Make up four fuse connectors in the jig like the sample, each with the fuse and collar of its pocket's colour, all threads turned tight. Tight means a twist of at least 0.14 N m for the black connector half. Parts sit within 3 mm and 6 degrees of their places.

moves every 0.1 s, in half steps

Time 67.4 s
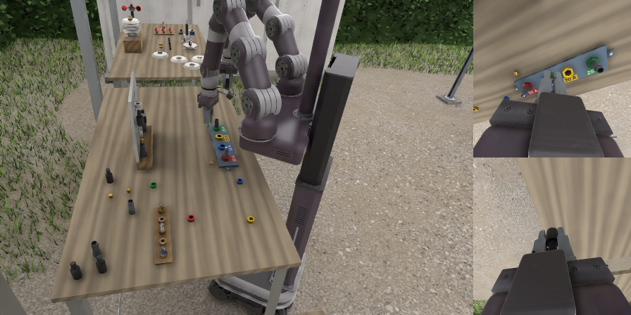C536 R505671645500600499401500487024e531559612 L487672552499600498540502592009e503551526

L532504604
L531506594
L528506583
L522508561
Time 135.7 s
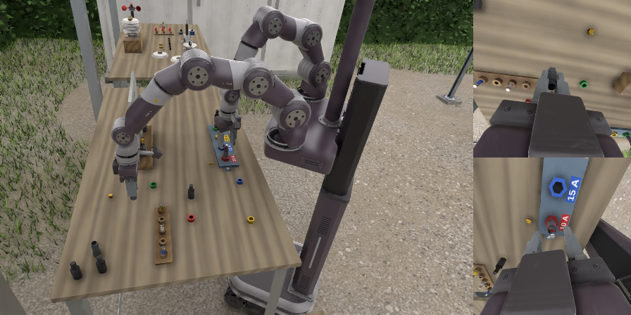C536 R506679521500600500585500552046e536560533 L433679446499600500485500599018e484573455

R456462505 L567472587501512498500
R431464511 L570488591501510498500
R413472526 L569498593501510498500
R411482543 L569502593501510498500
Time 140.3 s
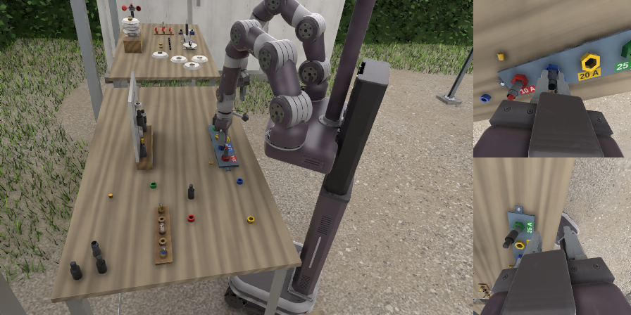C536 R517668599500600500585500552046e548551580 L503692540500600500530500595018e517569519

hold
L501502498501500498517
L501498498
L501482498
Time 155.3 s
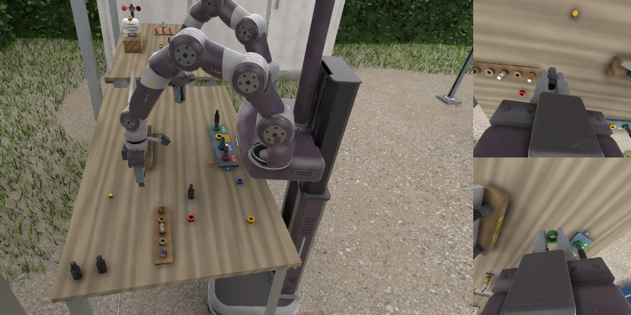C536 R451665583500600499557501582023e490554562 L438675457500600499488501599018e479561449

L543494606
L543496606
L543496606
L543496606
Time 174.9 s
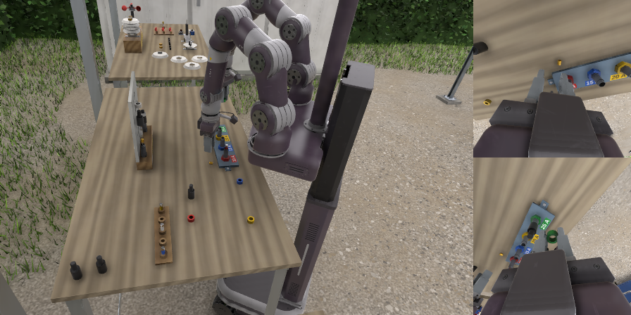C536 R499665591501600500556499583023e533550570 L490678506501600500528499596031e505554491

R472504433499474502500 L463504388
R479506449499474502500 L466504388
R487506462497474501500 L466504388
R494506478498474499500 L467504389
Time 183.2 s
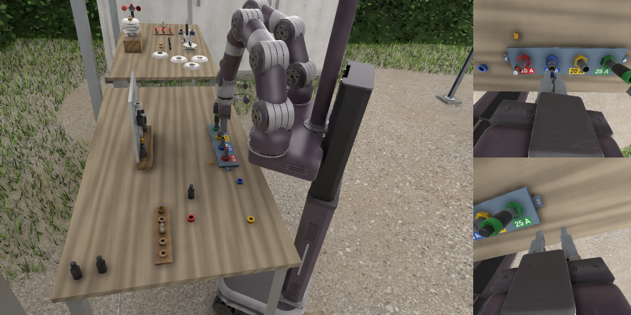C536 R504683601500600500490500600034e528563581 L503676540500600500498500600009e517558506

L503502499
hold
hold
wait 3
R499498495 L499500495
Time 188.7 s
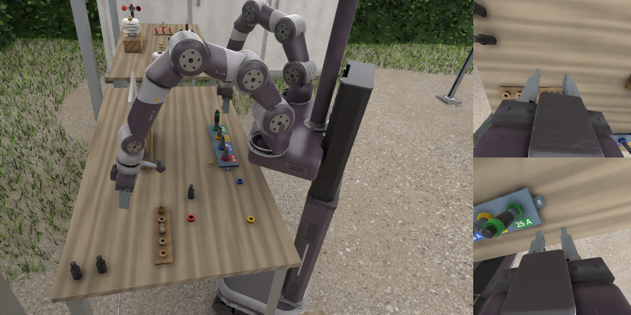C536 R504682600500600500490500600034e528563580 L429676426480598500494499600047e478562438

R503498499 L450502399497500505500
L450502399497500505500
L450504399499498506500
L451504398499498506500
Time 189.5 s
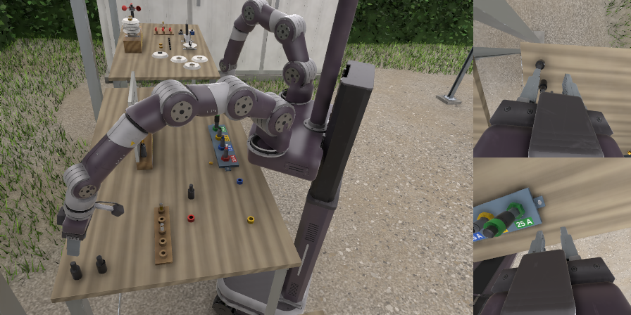C536 R504682600500600500490500600034e528563580 L408678386474597499493499600047e473584416

L480510458499500506500
L489508475499500506500
L495506488
L500502496498498503500
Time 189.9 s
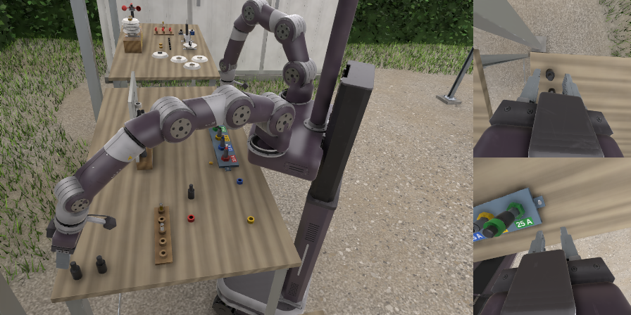C536 R504682600500600500490500600034e528563580 L405681380471596499493499600047e472591413

hold
L502498501499500502500
hold
hold
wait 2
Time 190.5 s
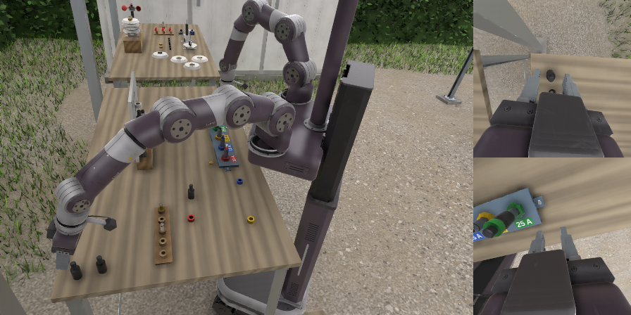C536 R504682600500600500490500600034e528563580 L405681380470596498493500600047e473591413

hold
L504496505
hold
hold
hold
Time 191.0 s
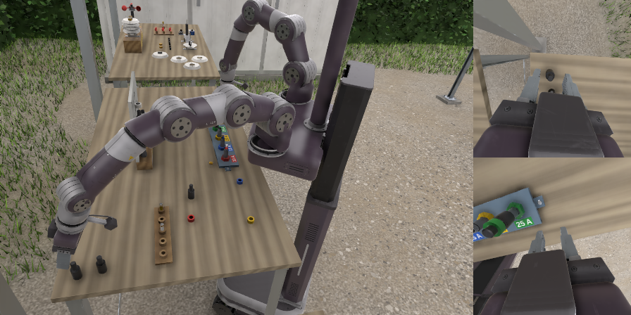C536 R504682600500600500490500600034e528563580 L405681380470596498493500600047e473591413

L510526503
L516558505
L511576504
L504572500
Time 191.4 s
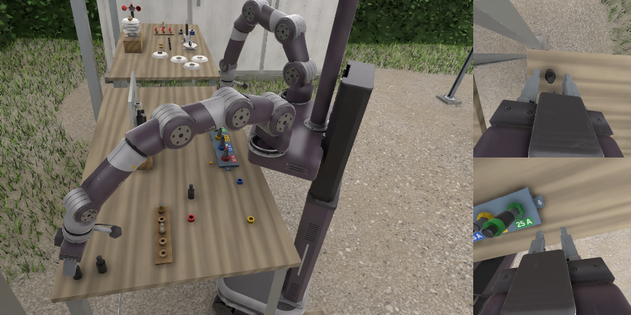C536 R504682600500600500490500600034e528563580 L407692381471596498493500600047e472597413

L502548501
L502518501
hold
hold
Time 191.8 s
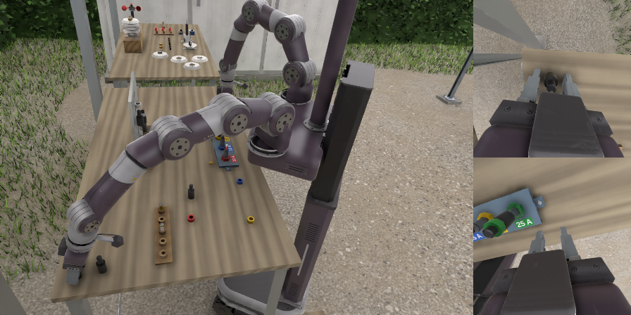C536 R504682600500600500490500600034e528563580 L407698381470596498493500600047e472603413

hold
L502498501500500500460
L502498501500500500460
L502498501500500500460
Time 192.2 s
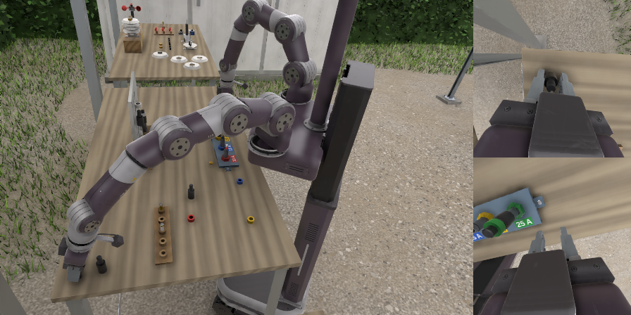C536 R504682600500600500490500600034e528563580 L406699381471596498493500600024e472603413

L503496502500500500476
L503494502
L503478499
L503460499
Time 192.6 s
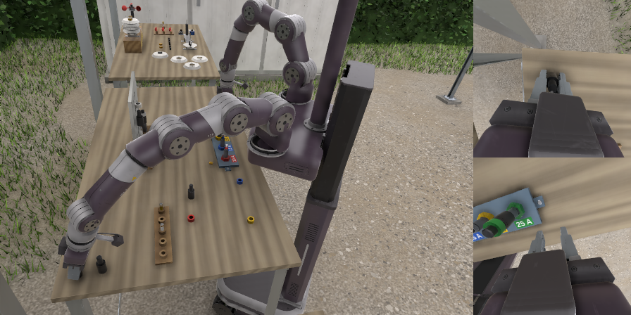C536 R504682600500600500490500600034e528563580 L406697381471596498493500600024e472602413

L503436502
L503418502
L506404506
L509400512500504500500
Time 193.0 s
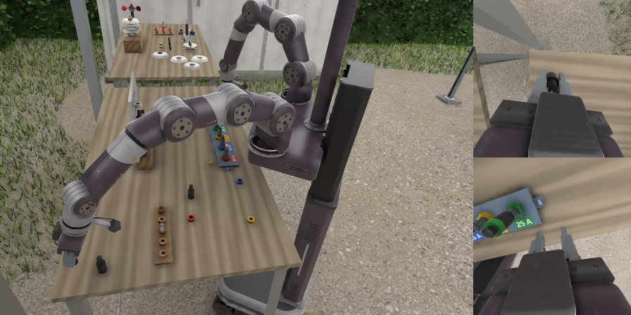C536 R504682600500600500490500600034e528563580 L407681381470595498492500600024e473588414

L524414539500516500500
L538434566501530498500
L550460585501538498500
L556482595501540498500
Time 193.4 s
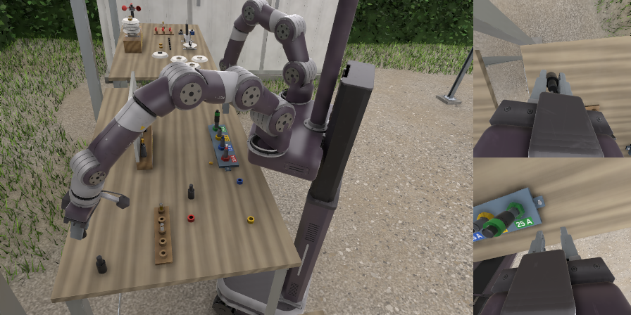C536 R504682600500600500490500600034e528563580 L413667393470595503511501599024e479570420

L557496597501540498500
L557500597501542498500
L560502597503542499500
L560502597503540499500
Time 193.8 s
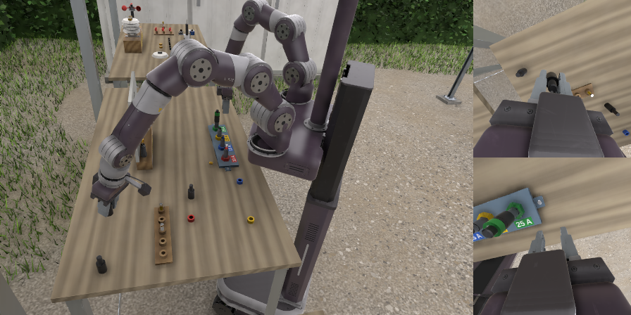C536 R504682600500600500490500600034e528563580 L427667415473595512543500590024e485559430

L558502596501540498500
L559502598501540498500
L559502598502540501500
L560504597503540499500
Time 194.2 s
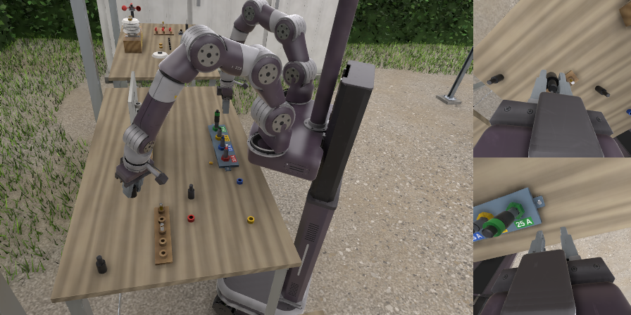C536 R504682600500600500490500600034e528563580 L437667433477595519564501577024e488555437

L561504595501540498500
L560502597501540498500
L560502597501540498500
L559502594502540501500
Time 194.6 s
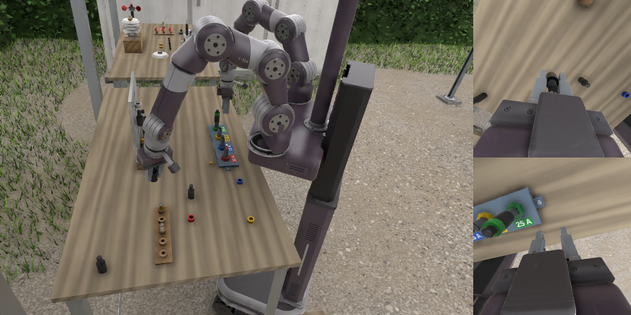C536 R504682600500600500490500600034e528563580 L449668454484596524583500556024e493552446

L559502594502542501500
L561502595503540499500
L561502595501540498500
L561502595501540498500
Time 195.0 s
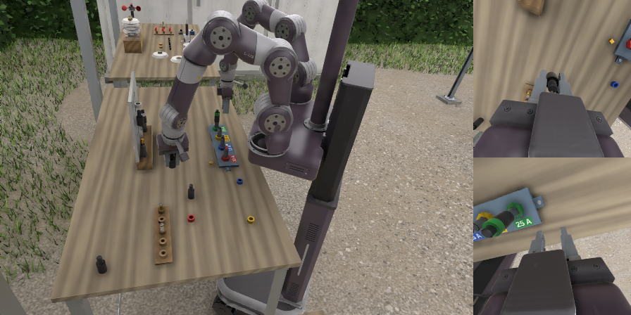C536 R504682600500600500490500600034e528563580 L461669473491596528596501529024e498551456

L561502595503540499500
L559502594503540499500
L560502592503540499500
L563502592503540499500
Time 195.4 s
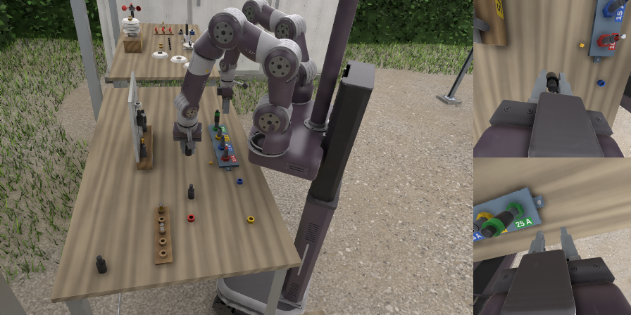C536 R504682600500600500490500600034e528563580 L474670493500596529600500501024e502551467

L560502592503540499500
L560502592501540498500
L560502592501540498500
L560500592503540499500
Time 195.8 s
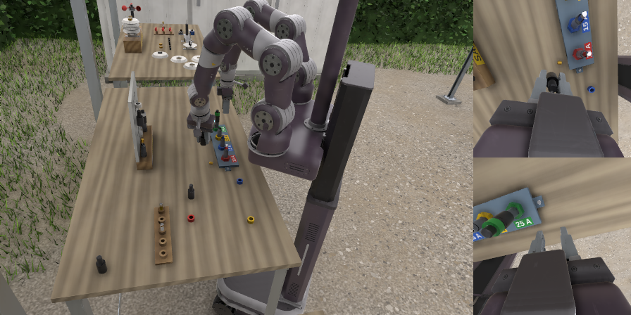C536 R504682600500600500490500600034e528563580 L486670513508596527596500472024e506553479

L561502591503540499500
L559502590503540499500
L554504582503540499500
L547506571503540499500
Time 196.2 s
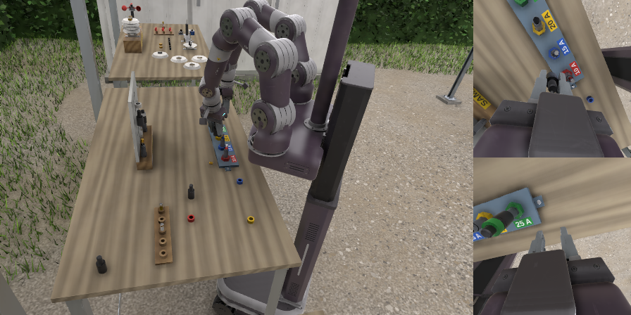C536 R504682600500600500490500600034e528563580 L498672532516596524584500445024e509555491

L537508552501540498500
L527508534501536498500
L513504517503522499500
L504500505502508501500
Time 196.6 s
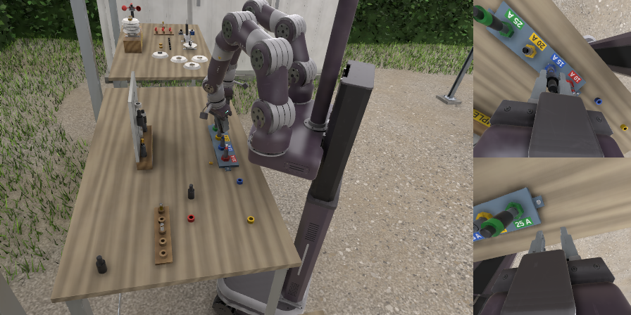C536 R504683600500600499490500600034e528563580 L503673540522595520568499427024e510559498

hold
hold
hold
hold
L500500496
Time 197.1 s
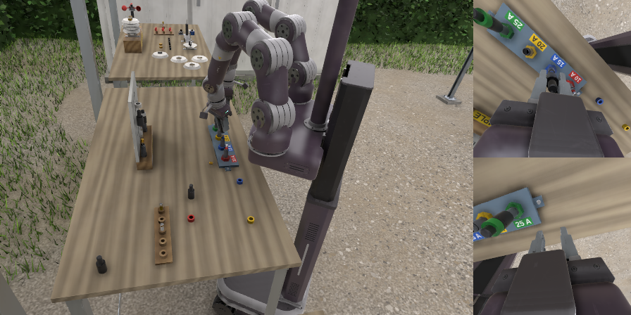C536 R504683600500600499490501600034e528563580 L503673540522596520568500426024e510559498

hold
L500500496
hold
hold
hold
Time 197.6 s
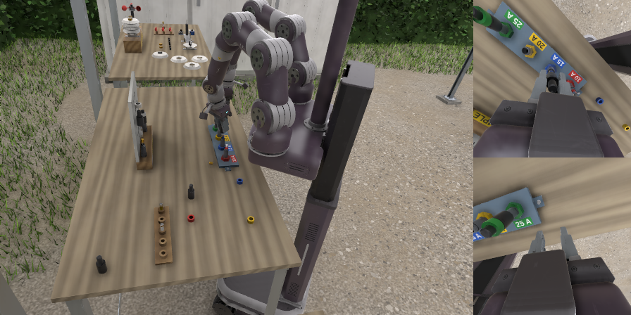C536 R504682600500600499490500600034e528563580 L503674540522596520568500426024e510559498

L503502499500518500500
L505504499500530500500
L505504499500522500500
hold
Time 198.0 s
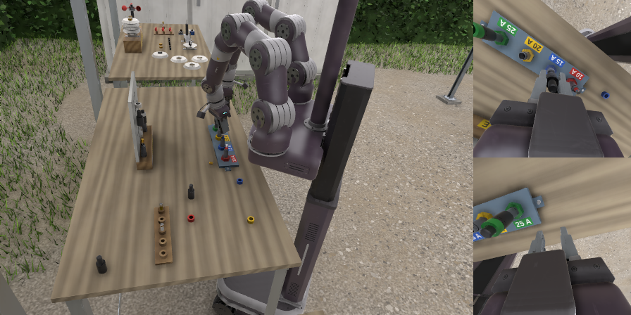C536 R504683600500600499490501600034e528563580 L504675540525596516556500417024e510560499

hold
hold
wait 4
L501504498
L503510499
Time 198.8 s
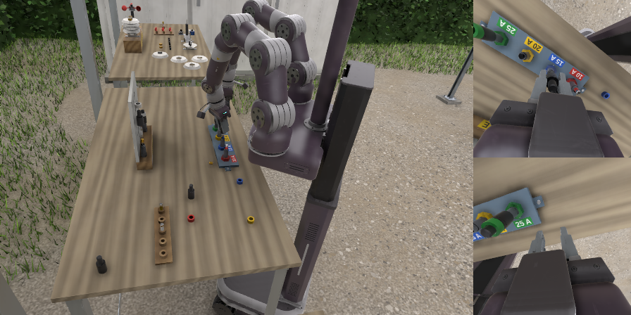C536 R504682600500600499490500600034e528563580 L504675540525596516556500417024e509561499

L503516499
L501518498
L501518498
L502520497
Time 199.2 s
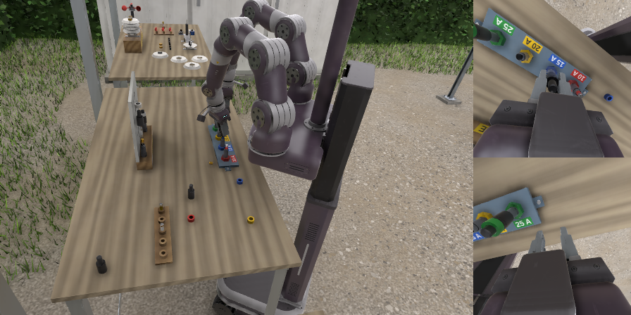C536 R504682600500600499490500600034e528563580 L504679540525596516556500417024e509564501

L502520497
L501518498
L501512498
hold
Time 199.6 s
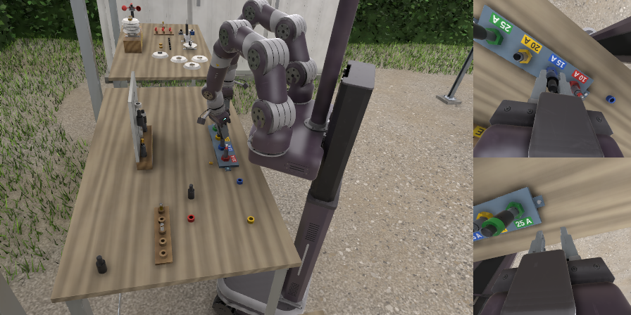C536 R504682600500600500490500600034e528563580 L504681540525596516556500417024e508566502

L501512498
hold
hold
L503510499
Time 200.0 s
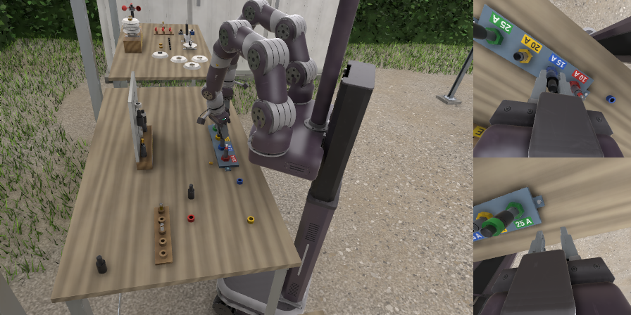C536 R504682600500600500490500600034e528563580 L504681540525596516556499417024e508566502

L503502499
L501496498
L501494498
L502496497
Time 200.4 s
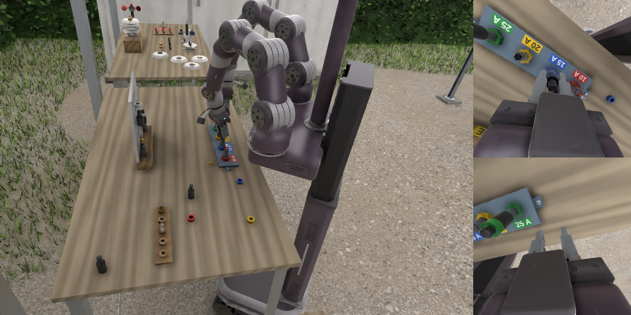C536 R504683600500600499490501599034e528563580 L504681540525596516556500417024e508565502

L502504497
L502512497
hold
L502510497
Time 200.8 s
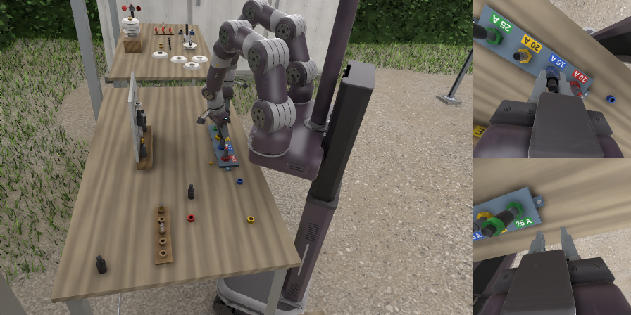C536 R504682600500600500490500600034e528563580 L504681540524596516556500417024e508566502

L501510498
hold
hold
L504502498
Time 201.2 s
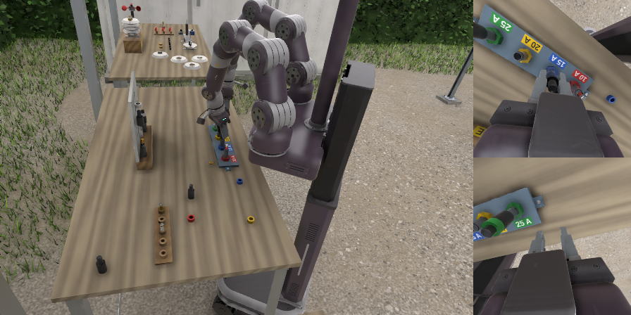C536 R504682600500600500490500600034e528563580 L504681540525596516556500417024e508566502

L504496498
L501494498
L500496496
L500504496
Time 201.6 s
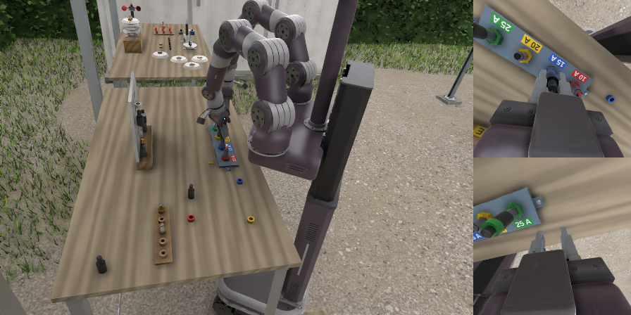C536 R504682600500600499490501600034e528563580 L504681540525596516556500417024e508565501

L502512497
L501510498
hold
hold
L501504498502500501511
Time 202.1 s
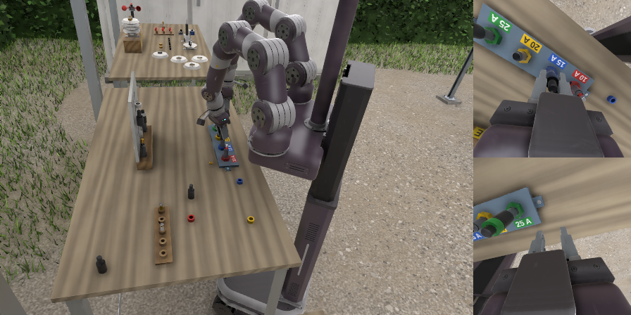C536 R504682600500600499490500600034e528563580 L504682540525595516556500417024e508566502

hold
L501502498500500500500
hold
L502498497497500505500
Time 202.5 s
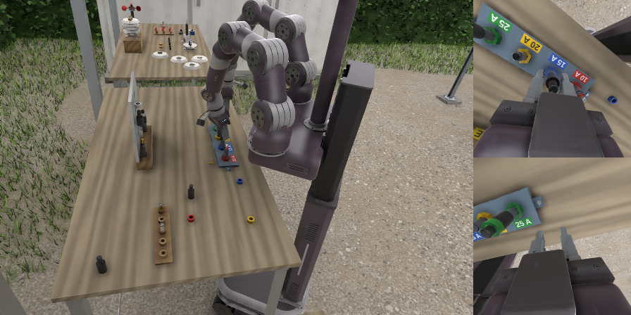C536 R504682600500600499490501600034e528563580 L504683540525595516556500417035e508567502

L500500496492500514500
L500500496486500520500
L501498498484500523500
L501498498484500523500
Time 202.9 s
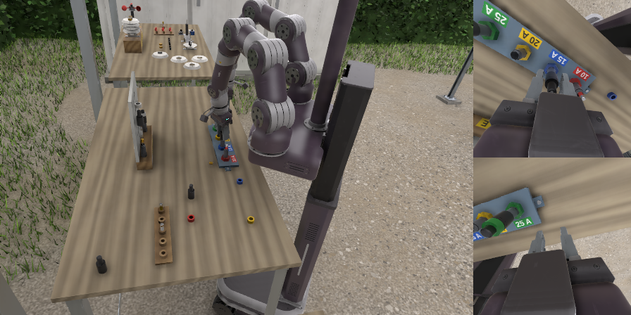C536 R504682600500600500490500600034e528563580 L504683540510599506556500417035e513564507

L499498497485500522500
L499500497488488516500
L499500497495468509500
L499498497498442503500
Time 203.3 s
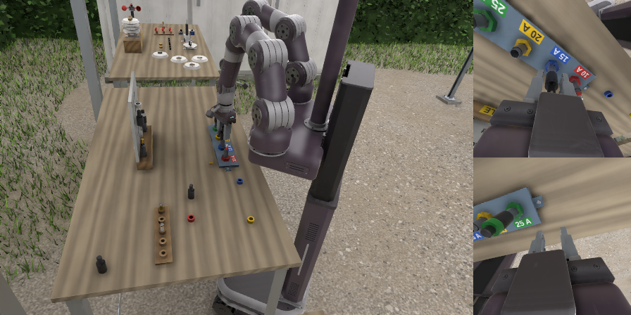C536 R504682600500600499490500599034e528563580 L504683540501600500564500423035e515564510

L500498496500414500500
L501498498500398500500
L501498498500394500500
L501498498500394500500
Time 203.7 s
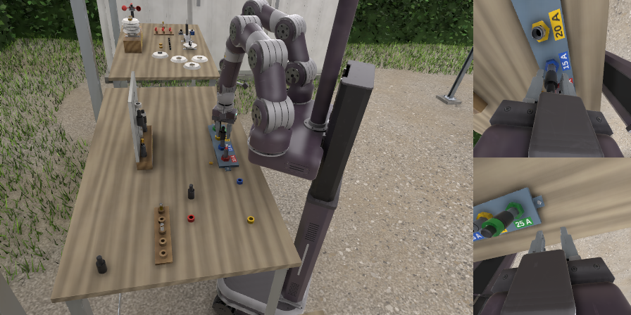C536 R504682600500600499490500600034e528563580 L503683540500600500598500483035e516564510

L502500497503392499500
L502500497503392499500
L501498498500394500500
L501498498500394500500
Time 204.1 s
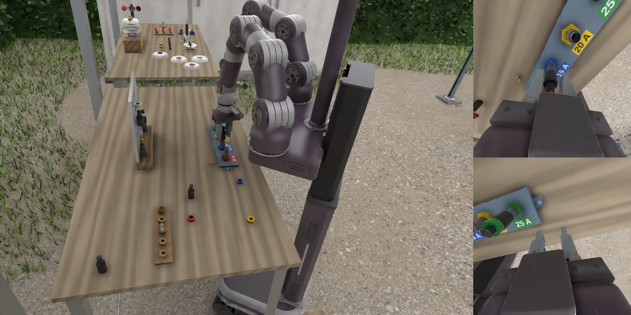C536 R504682600500600499490500600034e528563580 L503683540500600500581500558035e516563510

L501498498500394500500
L501498498501394498500
L501498498501392498500
L500498496500392500500
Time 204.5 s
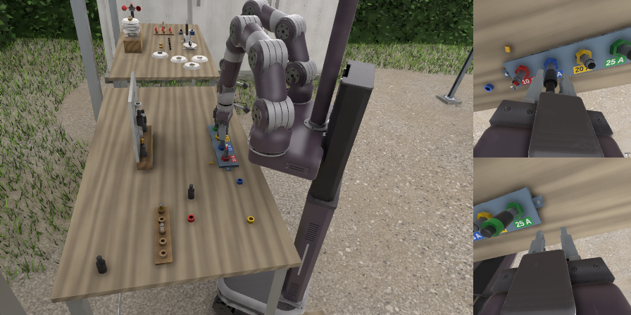C536 R504682600500600499490501600034e528563580 L503683540500600500515500599035e516563510

L500498496500394500500
L501500498502394501500
L501500498502394501500
L501498498500394500500
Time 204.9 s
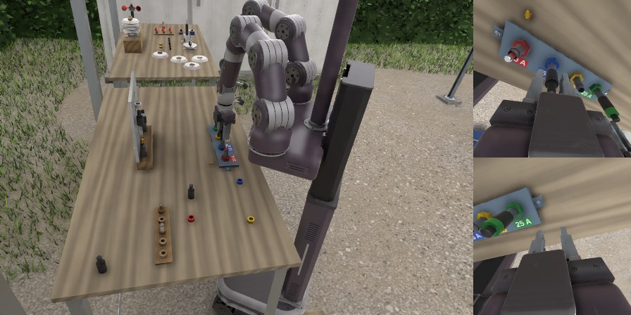C536 R504682600500600499490500600034e528563580 L503683540500600500440500580035e516564510

L501498498501394498500
L502498497500416500500
L502498497500458500500
hold
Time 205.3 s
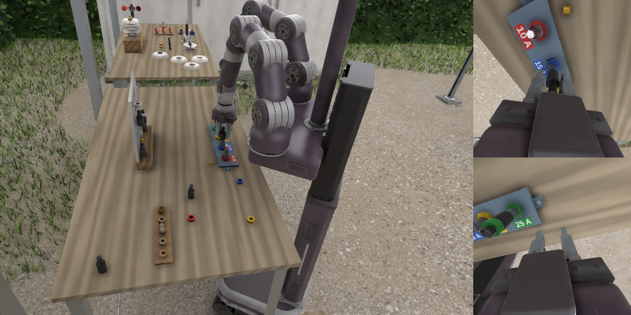C536 R504682600500600499490500600034e528563580 L503683540500600499406500534035e516564510

hold
L501500498500522500465
L501500498500548500500
L502498497500574500500
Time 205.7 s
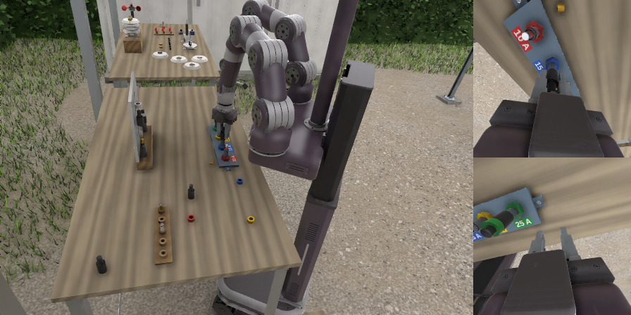C536 R504682600500600499490500600034e528563580 L503683540500600499413500549023e516564510

L502498497502594501500
L499498497502604501500
L499498497500606500500
L500498500500606500500
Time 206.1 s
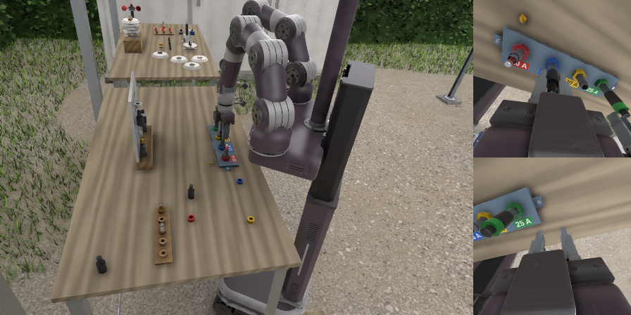C536 R504682600500600499490500600034e528563580 L504683539500600500468500595023e516564510

L500498500501606503500
L500498500502606501500
L499498502502606501500
L499498502502606501500
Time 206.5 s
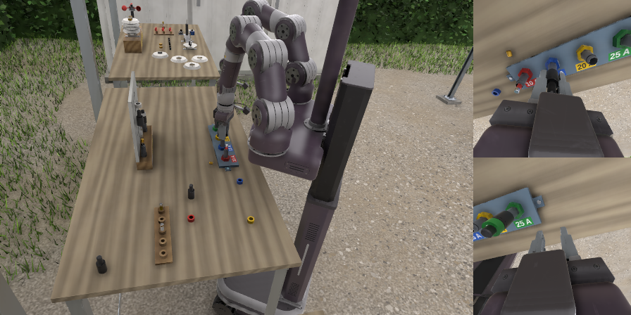C536 R504682600500600500490500599034e528563580 L504683539500600499545501589023e516564510

L501498503502606501500
L501498503503608499500
L501498503503608499500
L502498504504606500500
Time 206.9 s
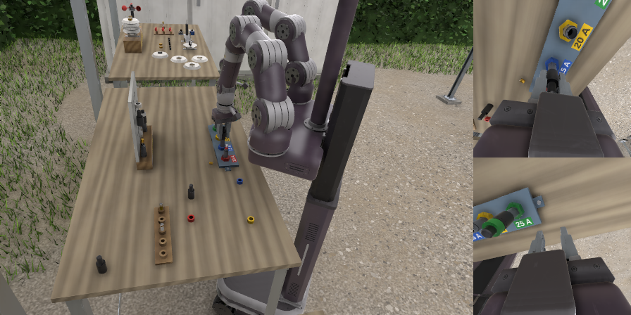C536 R504682600500600500490500599034e528563580 L503683539500600499595500530023e516564510

L502498504503606499500
L502498504503606499500
L502498504503606499500
L505498503503606499500
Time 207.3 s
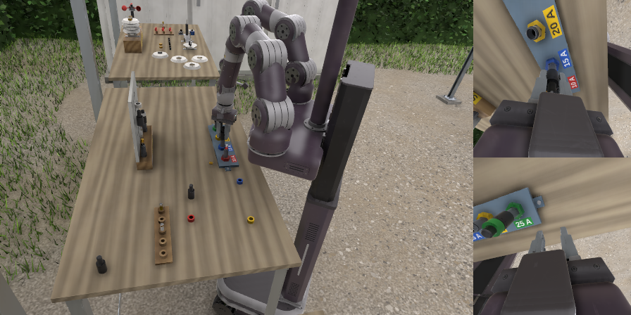C536 R504682600500600500490500600034e528563580 L503683539499600499589500454023e516564510

L505498503503606499500
L505498503502606497500
L503498502502606497500
L504498500502606497500
